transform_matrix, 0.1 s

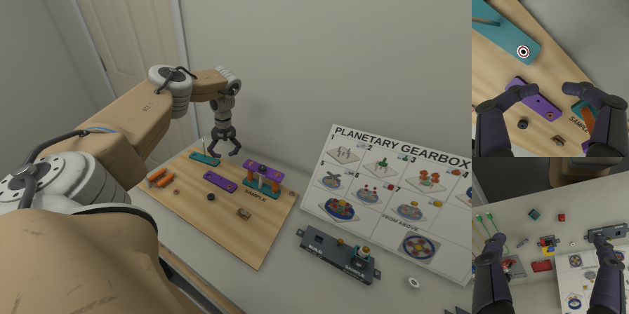R 337 -230 309, 0 0 -100, 0 100 0, 126, tips 0 -74 146, 0 74 147. L 444 540 71, 1 0 -100, 88 -48 0, 29, tips 0 23 130, 0 -23 131. Base. Head 48 39. Camera 81 66 548, 52 58 -63, 75 -67 0
right matrix: -1.000 0.000 -0.002 0.337 0.000 1.000 -0.001 -0.230 0.002 -0.001 -1.000 0.309; gripper: 0.126; thumb: 0.000 -0.074 0.146; index: 0.000 0.074 0.147
left matrix: 0.480 0.877 0.005 0.444 0.877 -0.480 0.001 0.540 0.003 0.004 -1.000 0.071; gripper: 0.029; thumb: 0.000 0.023 0.130; index: 0.000 -0.023 0.131
base: 0.000 0.000 0.000
head: 0.841 0.673

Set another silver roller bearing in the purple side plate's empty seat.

right matrix: -1.000 0.000 -0.004 0.338 0.000 1.000 -0.001 -0.230 0.004 -0.001 -1.000 0.308
left matrix: 0.480 0.877 0.005 0.444 0.878 -0.480 0.002 0.540 0.004 0.003 -1.000 0.070
base: -0.001 0.000 -0.011
